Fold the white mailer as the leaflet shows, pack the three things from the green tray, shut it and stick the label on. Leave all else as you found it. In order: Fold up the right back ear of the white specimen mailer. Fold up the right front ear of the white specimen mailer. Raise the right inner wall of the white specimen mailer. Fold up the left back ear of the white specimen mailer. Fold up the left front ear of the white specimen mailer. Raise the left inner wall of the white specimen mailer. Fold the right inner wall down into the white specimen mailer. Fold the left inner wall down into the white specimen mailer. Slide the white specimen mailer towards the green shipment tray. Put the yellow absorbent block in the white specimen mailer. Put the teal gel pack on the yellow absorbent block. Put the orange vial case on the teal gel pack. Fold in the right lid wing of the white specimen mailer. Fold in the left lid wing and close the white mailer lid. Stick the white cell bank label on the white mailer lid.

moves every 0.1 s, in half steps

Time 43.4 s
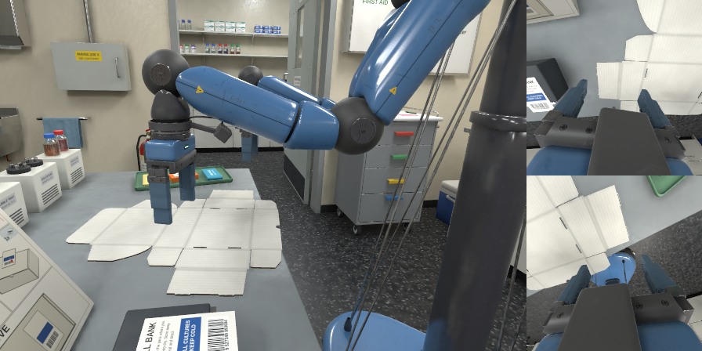C517 R493561487500600500515500599094e569526490 L465559379500600500515500599094e542520383

R500500500500500500460
R501510501486512506460
R506524505467528516460
R509534508454540521500
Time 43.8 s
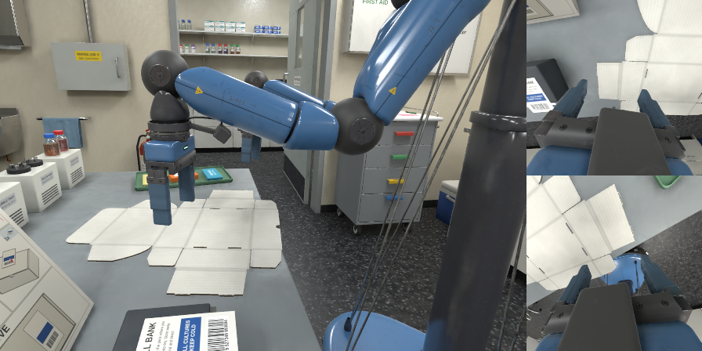C517 R494565488492598484528518594084e574527492 L464560379500600500515500599094e542520383

R508534510450544522460
R508532510450542522460
R508530510451542521460
R503522508465530514460
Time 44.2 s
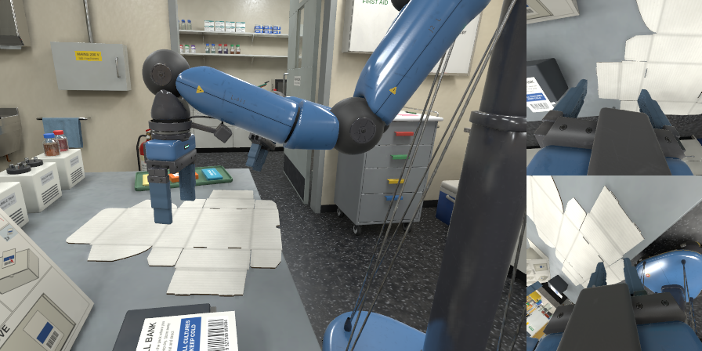C517 R496572490468584456550554568027e590531495 L465559379500600500515500599094e542520383

R500508503486512506466
hold
R500500500500500500500
hold
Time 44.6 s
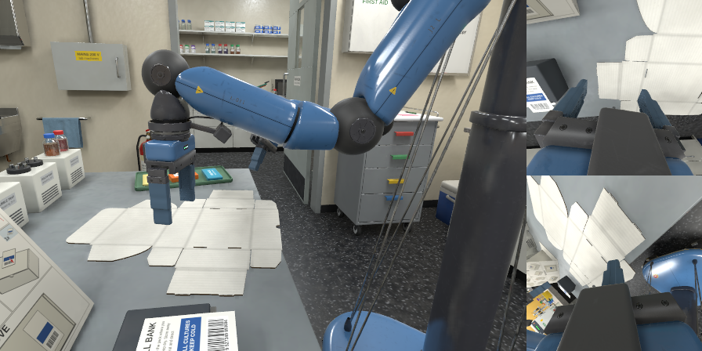C517 R495572490465582454550557564000e592532495 L465559379500600500515500599094e542520383

B500498505
B501492519
B503484536
B505478551
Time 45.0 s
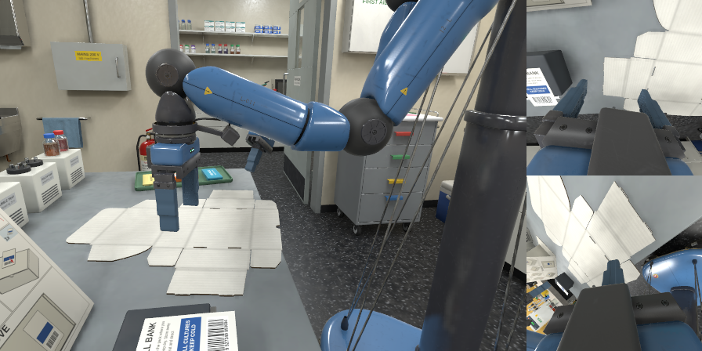C517 R491572485469582452545557568000e589532497 L469559371500600500508500600094e545520382

R500502503 B505475559
B505474562
B505475558
B505479550
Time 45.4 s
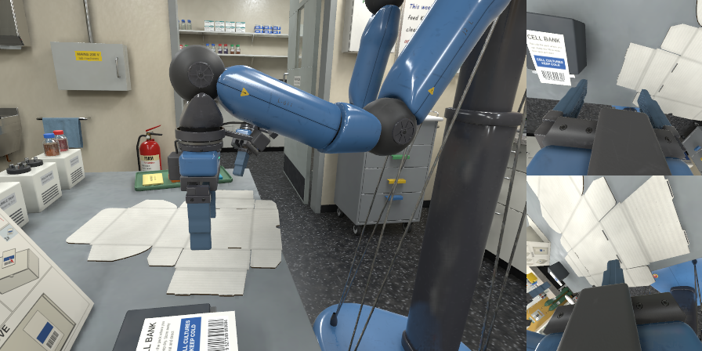C517 R483572473478582447532557575000e577532502 L482559358500600500489500599094e555520381

B503485536
B501493519
hold
hold
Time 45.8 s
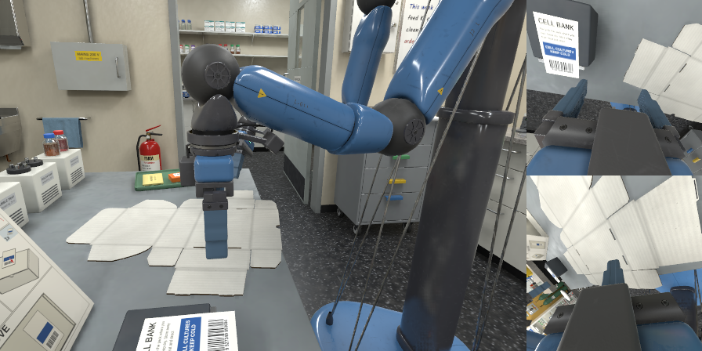C517 R481572469481582446528557577000e572532504 L486559354500600500484500599094e559520382

hold
hold
hold
L502500510501498501460
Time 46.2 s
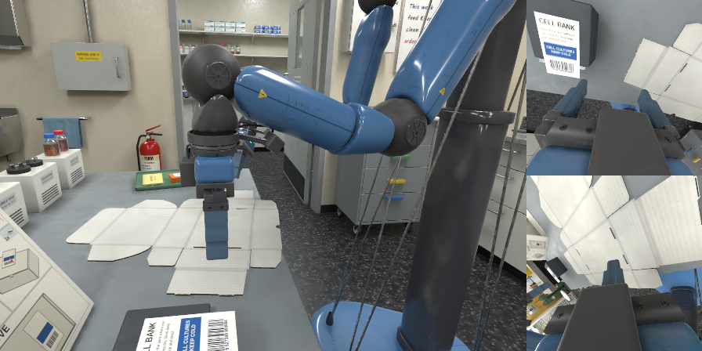C517 R481572469481582446528557577000e572532504 L486559354500600500484500599094e559520381

L509510546517490508460
L520520588535480515460
L525526609543476521500
L525524618548474522500
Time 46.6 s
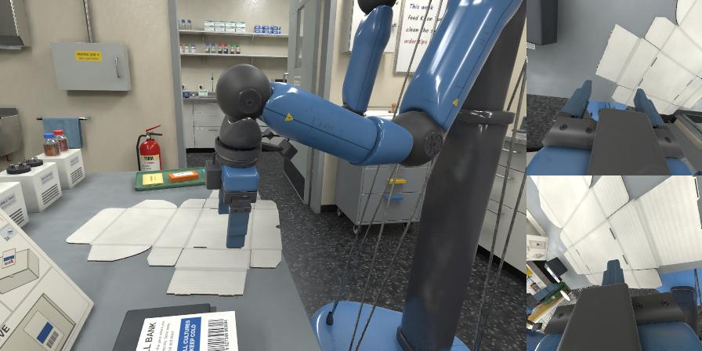C517 R481572469481582446528557577000e572532504 L490564374486596525471472592071e569526386

L526522621551472522460
L526522621549472523460
L524522619548472522460
L524520616548474522465
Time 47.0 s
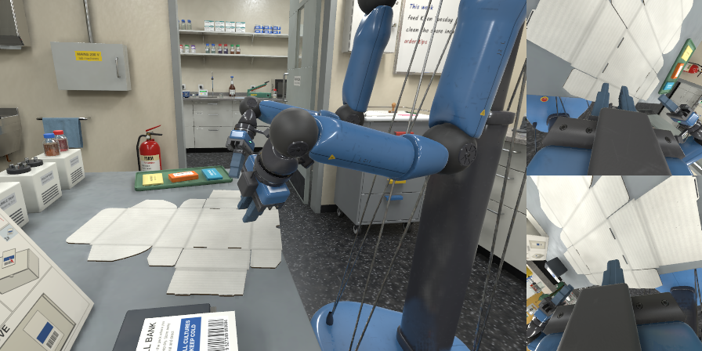C517 R481572469481582446528557577000e572532504 L496569400464578551462437568014e590532394

L522518609548474522500
L520516594542476519500
L513510555525486512500
L505502518
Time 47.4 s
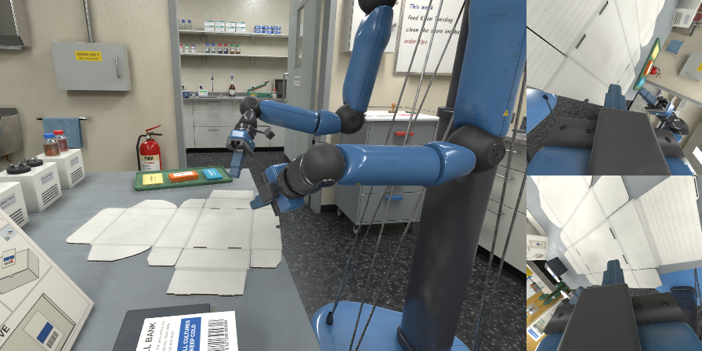C517 R482572469481582446528557577000e572532504 L499572416448559562462419545000e607532399

hold
hold
hold
L500500500
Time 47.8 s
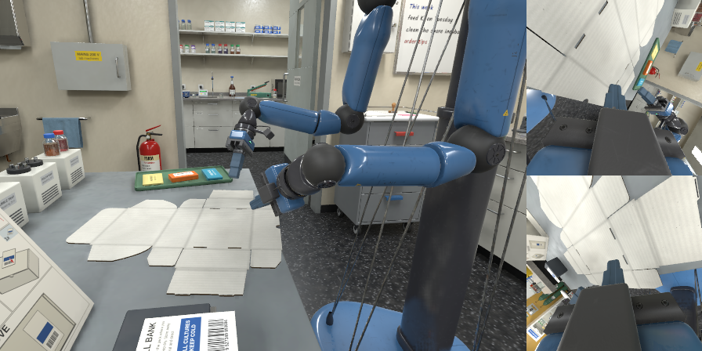C517 R481572469481582446528557577000e572532504 L499572416448559562462419545000e607532399

R501504501 L500504500
R500518500e500518500 L500518500e500518500
R500534500e500536500 L500534500e501536501
R500542500e500544500 L500542500e501544501
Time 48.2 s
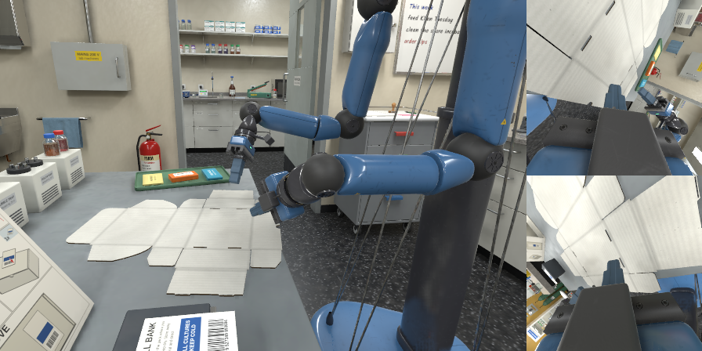C517 R482578469481582446528557577000e572536504 L499577416448559562462419545000e607536399

R500540500e500542500 L500540500e500542500
R500530500e500536500 L500532500e500536500
R500514500e500520500 Le500520500
L500502500
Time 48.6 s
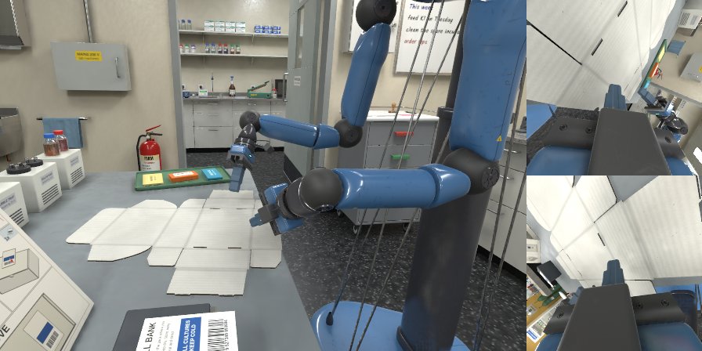C517 R481583469481582446528557577000e572543504 L499583416448559562462419545000e607544399

hold
hold
hold
R501530499 L503528497
R500556497 L504554496
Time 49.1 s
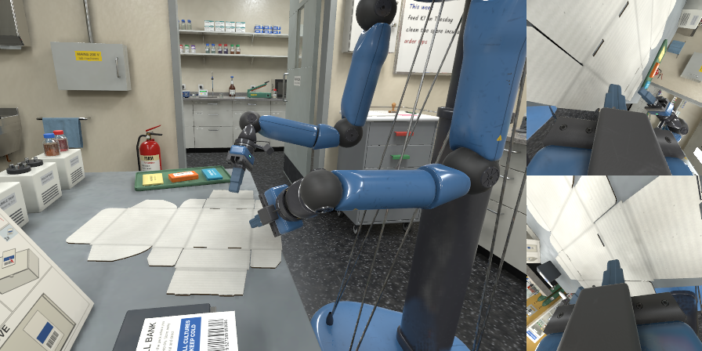C517 R481586469481582446528557577000e572543504 L499585416448559562462419545000e607543399

R500548497 L503548497
R500528500 L501530499
R501514501 L503514500500498500500
R509510502501498499500 L510510501
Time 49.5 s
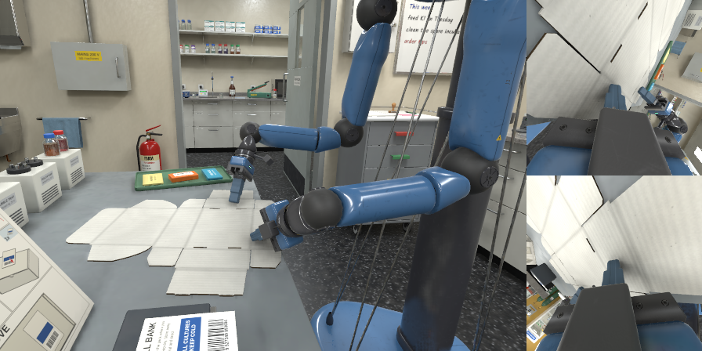C517 R481592469480581445527558577000e572543504 L500592416447558562463419545000e606543399

R526510507501494499500 L536510508500494497500
R547510510501490499500 L566510517500490497500
R563512514503486497500 L590512525498486496500
R570510515503484497500 L599510528498484496500
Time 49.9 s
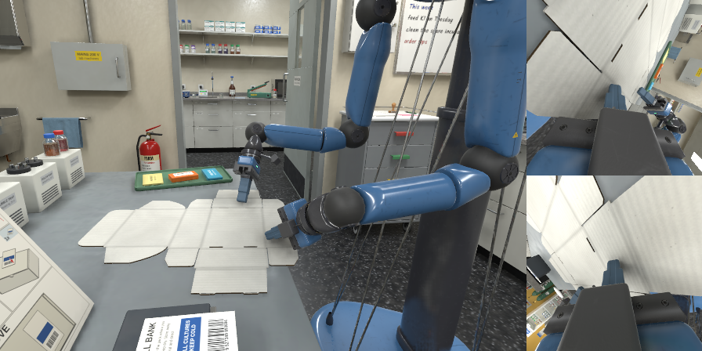C517 R489592470484581444521558578000e578543504 L511592418442558558460418541000e621541402

R566510514503486497500 L593510528498486496500
R554510509500488497500 L576510523498490496500
R531510504500492497500 L542508514500494497500
hold
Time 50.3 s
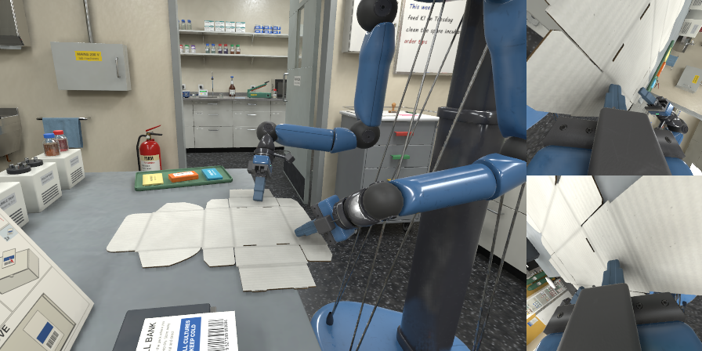C517 R500592473488581443514559580000e586544504 L527592423438558552456419538000e639536403

L503504503
hold
hold
R500482503500500497500 L501502501
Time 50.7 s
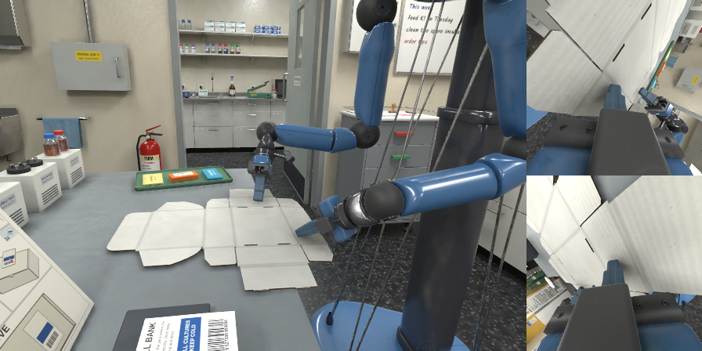C517 R500592473489581443514558580000e586544504 L527592423438558552456419538000e639535403

R492452509496502499500
R463436526483504504500 L499504501
R440436540471504506500 L499508501
R423448543464506507500 L499510501
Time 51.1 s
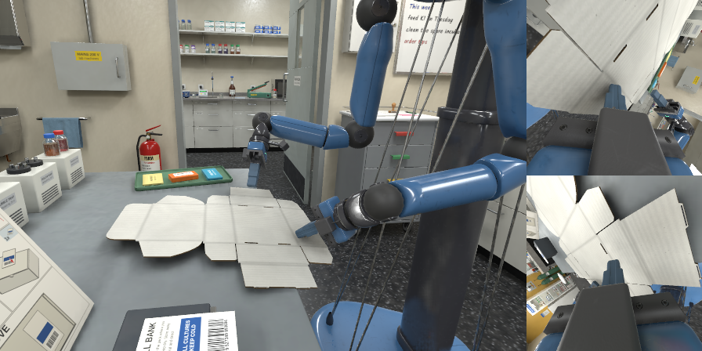C517 R493580478486573433515568572000e580544505 L527593423438559552455419538000e639536403

R411462538459510509500 L499510501
R408480524458514510500 L497510500
R407496513461516513500 L497510500
R415504507465516512500 L497508500
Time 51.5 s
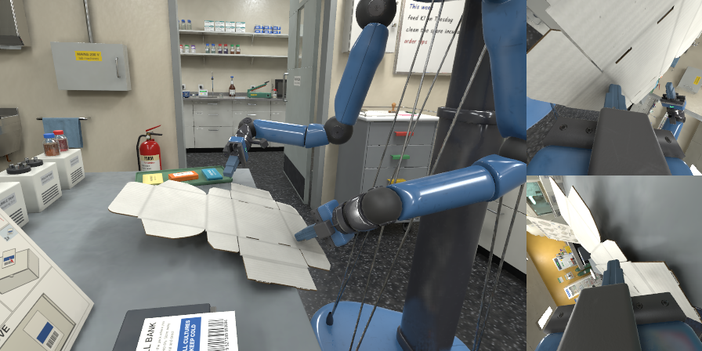C517 R473575484474548416514588546000e564541510 L527595423438559552455419538000e638536403

R429504503471514508500 L497506500
R458504502483508506500
L500502500
hold
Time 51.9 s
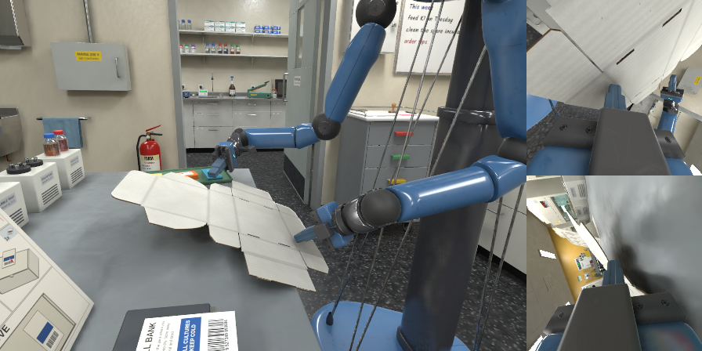C517 R462576485467534412512594532000e556539513 L526596423438559552455419538000e637536403

hold
hold
hold
R500500497
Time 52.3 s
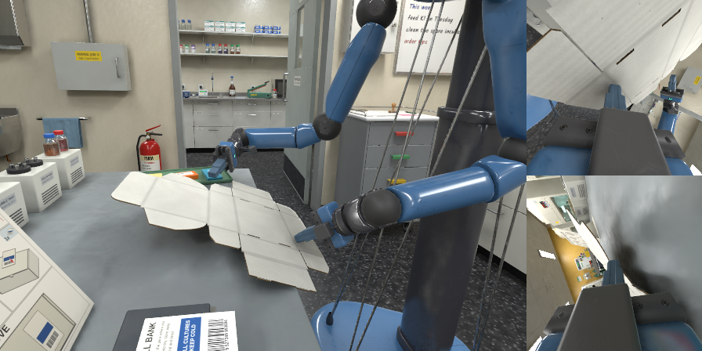C517 R463576484467534412512594532000e557539513 L526596423438559553455419538000e637536403

hold
R501500499
hold
hold
R473510470489504503500
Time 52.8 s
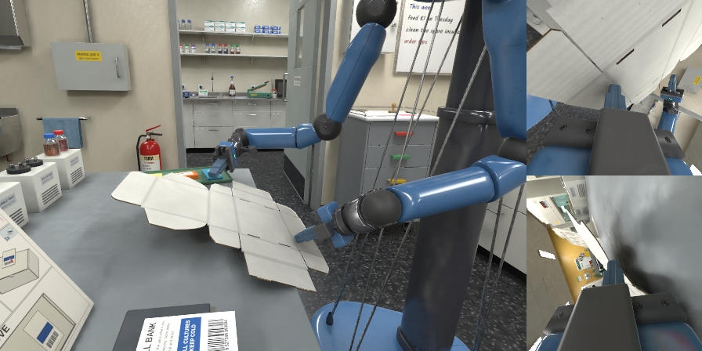C517 R463576484467534412512594532000e557539513 L526596423438559552455419538000e637536403

R446520437480506507500
R441522411483504506500 L499502499
R447520395489504506500
R460516396
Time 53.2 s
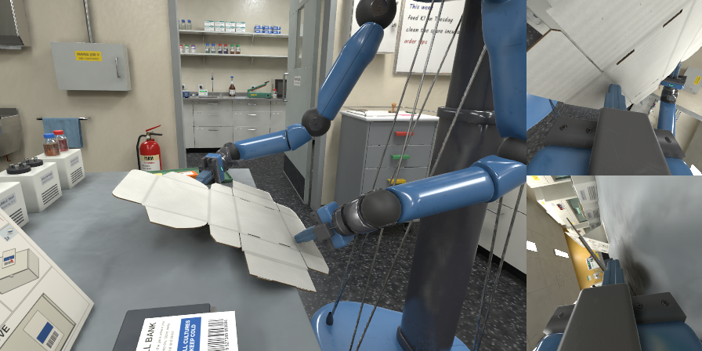C517 R451580466463521410508598520000e546535509 L526597423438559553455419538000e637536403

R472510412 L499494499
R486494450500500500500 L494470497
R496480483 L483446498500502500500
R500484500 L452440494
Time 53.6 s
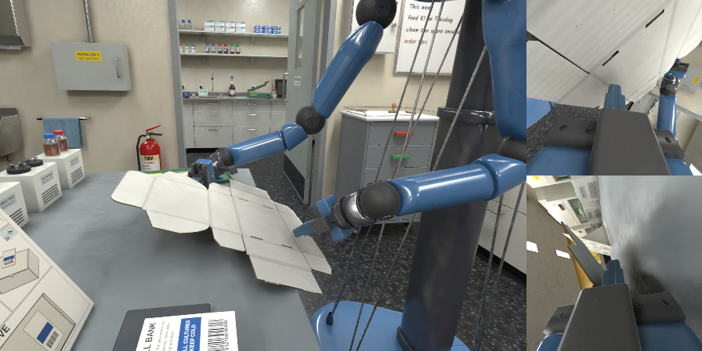C517 R447579454462521410508598519000e542533505 L524590422439559553456419538000e637536403

R501494501 L423454490
L417486487
R501496499500498500500 L427518488
R517472502501484499500 L459540492
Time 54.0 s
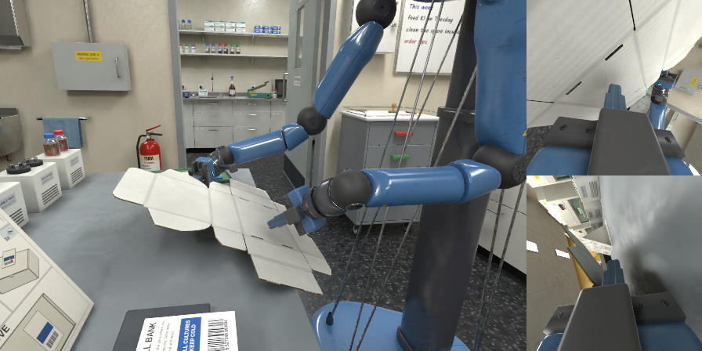C517 R448578454463521410508598519000e543534505 L508587420439559553455419538000e622541401

R540446507504468498500 L489550498
R563428511506460500500 L504538501
R580426513506458500500
R594438513504460498500 L508522500
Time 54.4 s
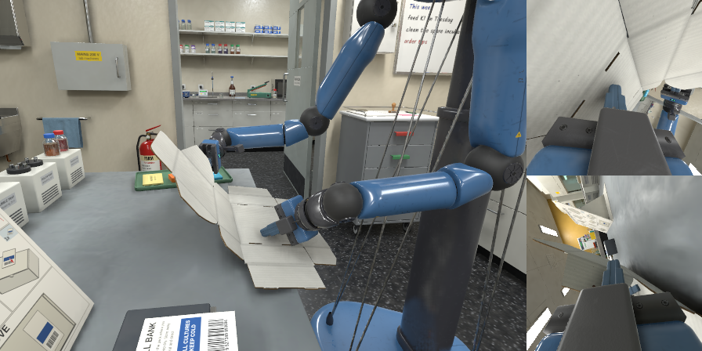C517 R461565456488525404502597525000e545535507 L505591420437557553458418538000e619542401

R605454512501464499500
R611472515500474500500
R614490514499484499500
R614512514499492499500
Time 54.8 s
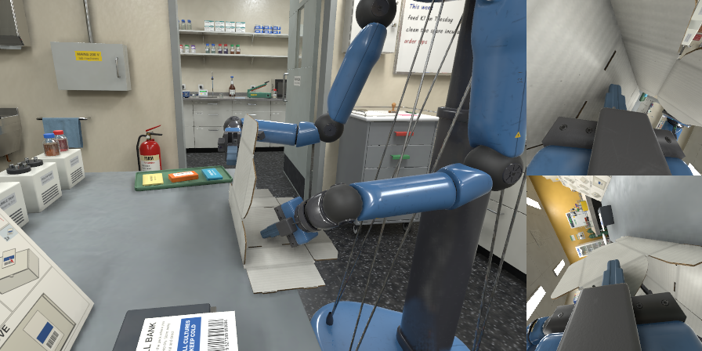C517 R485558460507527404498596526000e560540507 L505592420438557554457418538000e619542401

R594522513
R516504501
R433484490
R392488491499504499500
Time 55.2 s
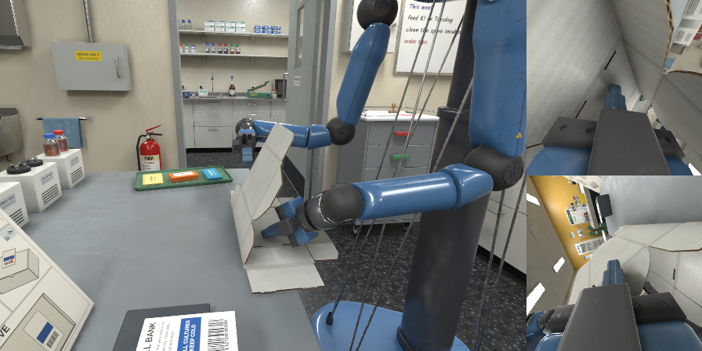C517 R489559461508526404498597526000e563541507 L506592420438557554457418538000e619542401

R384502497500512500500
R387516508500520500500
R393526522500524500500
R403536541500526500500
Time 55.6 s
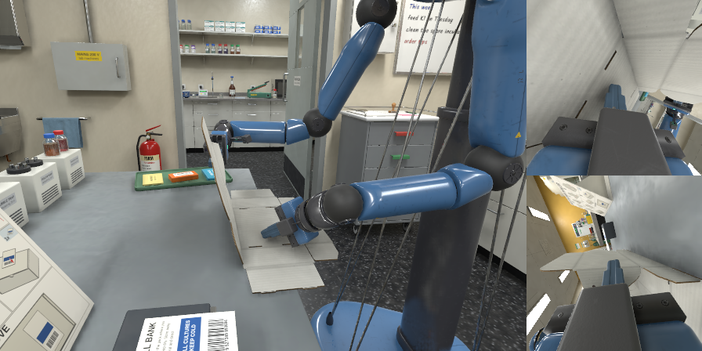C517 R465562463496525403501597525000e546535509 L506592420438557554457418538000e619542401

R413544556497526500500
R433538574497522500500
R455530576504516498500
R481532545525508496500
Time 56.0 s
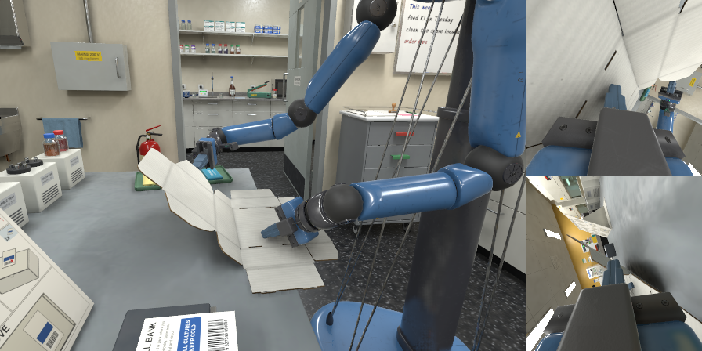C517 R451569478481524405505597523000e535528516 L506592420438557554457418538000e619542401

R500540508545500492500 L504512501
R510544492553498492500 L504500501
R511544491555496490500 L503486503494504495500
R511542497553496489500 L497488519471522482500
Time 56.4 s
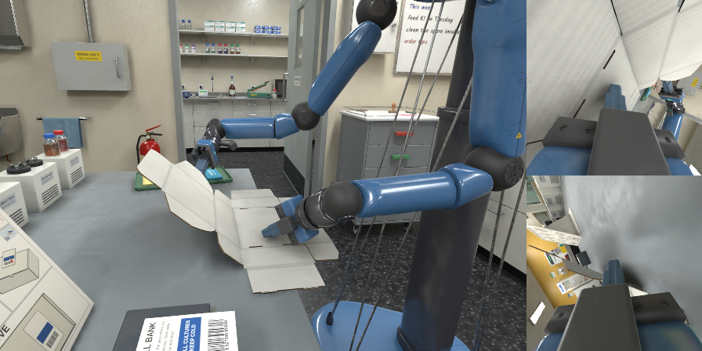C517 R452579478485558420510581558000e538531512 L506591420440559553456420540000e619542400

R511540499553498489500 L486498533446542470500
R511540499555498490500 L480502536433550464500
R511536499552496490500 L480502531432550462500
R506522500531498493500 L483500525437546465500
